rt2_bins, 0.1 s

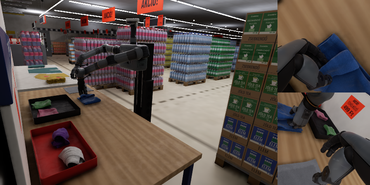R 504 -391 151, 12 12 -99, 70 70 17, 55, tips 17 11 124, 27 82 125, 6 82 125, -16 83 121. L 518 -97 51, -4 76 -64, -4 64 76, 27, tips 16 -25 123, 25 -68 125, 6 -68 125, -15 -68 121. Base. Camera 1034 1366 537, -59 -75 -29, -79 61 4

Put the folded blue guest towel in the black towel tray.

0 128 128 128 128 128 128 109 128 128 128 128 128 128 128 128 128 128 128 128 128 128 129 128 128 128 169 128 125 128 127 131 128 128 131 128 129 130 128 128 128 128
